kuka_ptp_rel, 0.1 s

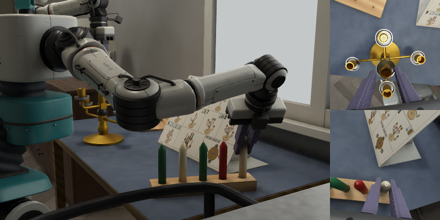R joints 128 119 -114 91 -76 88 -69, 310 -565 107, 40 40 -83, 70 -71 0, 19. L joints 110 24 -85 98 -70 99 -112, 410 64 263, 0 -1 -100, -15 -99 1, 44. Torso joints 261. Base. Camera -581 -980 401, 78 59 -19, 60 -80 0

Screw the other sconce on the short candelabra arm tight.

R: PTP_REL {A1 -0.41, A2 -0.62, A3 1.64, A4 0.38, A5 0.43, A6 0.98, A7 1.18}
R: GRIP(0.1)
L: PTP_REL {A1 0.74, A2 1.03, A3 0.72, A4 0.24, A5 0.82, A6 1.11, A7 -0.34}
